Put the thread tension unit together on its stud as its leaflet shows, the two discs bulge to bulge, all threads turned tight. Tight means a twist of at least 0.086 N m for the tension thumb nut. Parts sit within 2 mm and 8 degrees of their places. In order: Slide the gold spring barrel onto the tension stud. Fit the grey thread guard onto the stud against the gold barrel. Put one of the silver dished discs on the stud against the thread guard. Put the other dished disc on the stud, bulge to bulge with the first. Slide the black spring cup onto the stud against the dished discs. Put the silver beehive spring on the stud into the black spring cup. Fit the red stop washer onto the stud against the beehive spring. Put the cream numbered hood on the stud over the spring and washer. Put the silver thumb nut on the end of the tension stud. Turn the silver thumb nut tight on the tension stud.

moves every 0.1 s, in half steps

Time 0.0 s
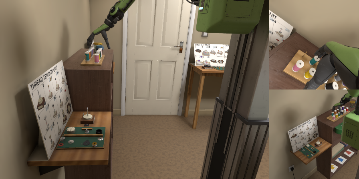C520 R448542551500600500400500492096t515488623i521606624m504606625r487607622e522442552

hold
Rm500498500
Ri498500500m500481499r500489501
Ri496500500m500456485r500458494
Ri495500500m502445462r502437467
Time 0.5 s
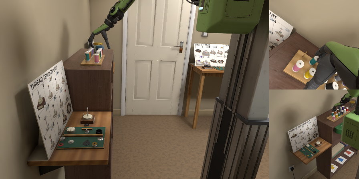C520 R448542551500600500400500492086t515488623i518605624m504572617r487577620e522442552

Rm502459456r503450448
Ri498500500m502483469r502478458
Rr501496480
Rm500499494r500499493
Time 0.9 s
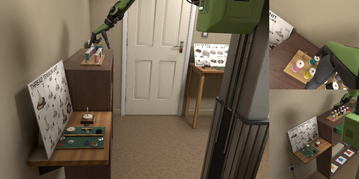C520 R448542551500600500400500492072t515488623i515605624m506544578r490540571e522442552

Rt500501500i500499500m500500496r500500494
R507494488498498506500t500509501i500491501r500501496
R520484469493498510500t500513501i500489501
R542478448490498519500t500515501i500485501
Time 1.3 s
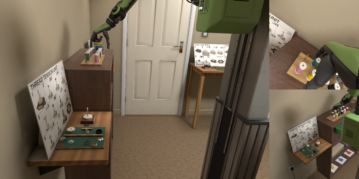C520 R450540547495600497401494491056t515498624i516595625m506544575r490540566e526441554

R560478430488498528500t500513500i500486500
R577492422487500529500t500513500i500487500
R586508426488506528500t500514500i500488500
R587528439491512520500t500512500i500488500
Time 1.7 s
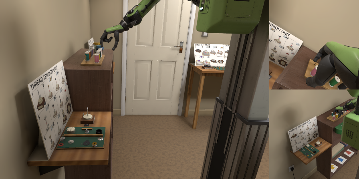C520 R466539531474596490404473495031t515515624i516578625m506544575r490540566e546451569

R586546456495518513500t500510500i500488500
R585558473497520503500t500509500i500495500
R587568485500524496500t500503500i500496500
R586572493500524489500t500503500i499497500
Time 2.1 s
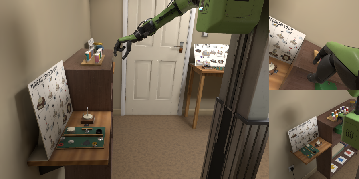C520 R484552526471596493405472511018t515524624i516570625m506544575r490540566e568480575

R584576497499524487500i500497499
R581574500501522483500t501509498i501490498m500500498r500500498
R581574498500522480500t500502500i500498500m500500499r500500499
R580574495498520480500t500506498i500494499m500500498r500500499
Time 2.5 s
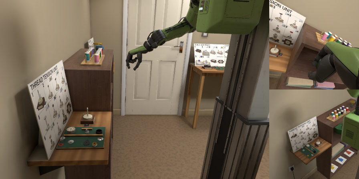C520 R501568526483598496405484527010t516528624i516564625m506544573r490540565e587503568

R577576492496520479500t499497501i499505501m500500501r500500501
R566570489495518481500i499504501
R547556485493514486500
R527536488494508493500
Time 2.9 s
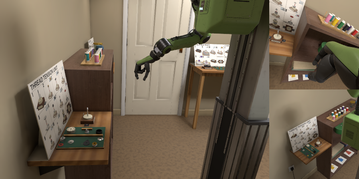C520 R513581523494600494408496538014t515526624i515567626m506544574r490540566e601518555

R512516492497504497500
hold
R500500500
hold
R500504500
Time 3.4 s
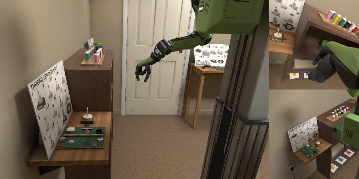C520 R514583522494600493408498539014t515526624i515567626m506544574r490540566e603520553

R501514498e502514496
R500526500e501526498
R500526500e499526502
R500514500e499514502
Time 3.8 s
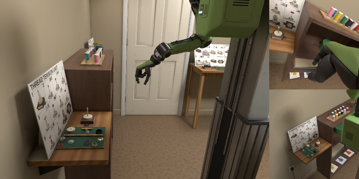C520 R514587522494600493408498539014t515526624i515567626m506544574r490540566e603525552

hold
hold
hold
B499500499
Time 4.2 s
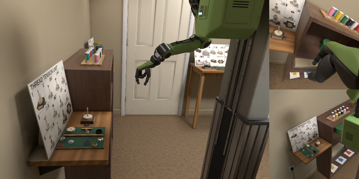C520 R514587522495600493408498539014t515526624i515567626m506544574r490540566e603525553

B498500497
B497500494
B496500491
B495500489
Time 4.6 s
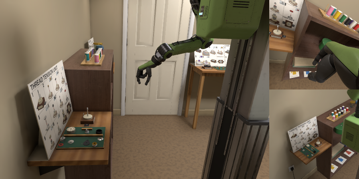C520 R516587523494600493408498540014t515526624i515567626m506544574r490540566e606525553

B493500487
B492500485
R500500500 B492500484
B492500483
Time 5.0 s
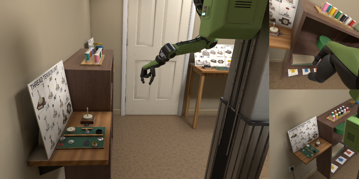C520 R523587527494600493410498544014t515526624i515567626m506544574r490540566e613525552

B491500483
B491500483
B491500483
B492500484
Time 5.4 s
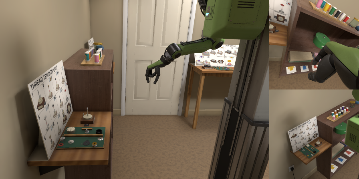C520 R529587531494600494412498548014t515526624i515567626m506544574r490540566e622525551

B493500486
B494500488
B494500490
B496500492
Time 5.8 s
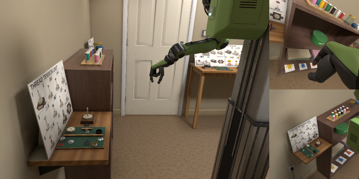C520 R536587534493600494415498552014t515526624i515567626m506544574r490540566e629525550

B497500494
hold
hold
hold
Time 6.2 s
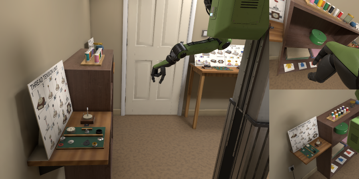C520 R538587534493600494415498553014t515526624i515567626m506544574r490540566e631525550

hold
hold
hold
hold
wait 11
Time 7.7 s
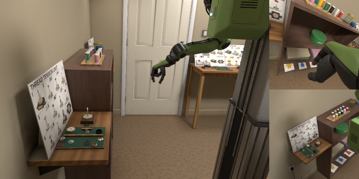C520 R538587534493600494415498553014t515526624i515567626m506544574r490540566e631525550

B501500498
B506500488
B513500471
B520499453
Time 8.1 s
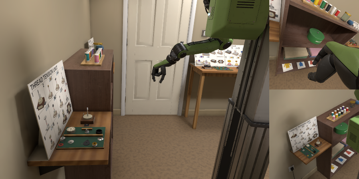C520 R539587538493600494418497557014t515526624i515567626m506544574r490540566e632525549

R497502501 B526499441
R499500502 B529498436
B528498437
R502500501 B525499444
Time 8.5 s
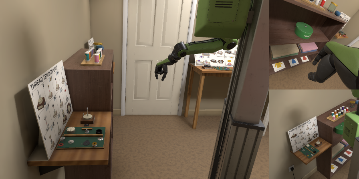C520 R545587552492600496430498572014t515526624i515567626m506544574r490540566e639525546

B520499457
B513499472
R499500497
B500500505
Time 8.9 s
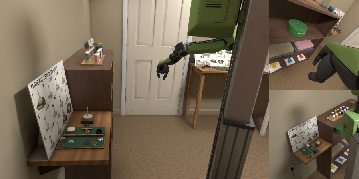C520 R548588557492600496435498576014t515526624i515567626m506544574r490540566e641525543

B499500514
B499500523
R496500500 B500500531
B500500539
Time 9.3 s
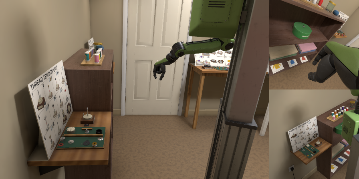C520 R540587553492600496430497571014t515526624i515567626m506544574r490540566e636525546

B500500546
B499500553
B500500560
B500500565
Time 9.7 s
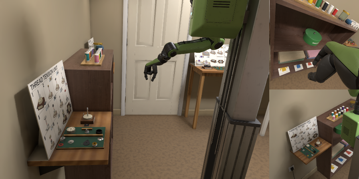C520 R525587543493600495419497559014t515526624i515567626m506544574r490540566e621525552

R498500499 B500500571
B499500575
B499500579
B500500581
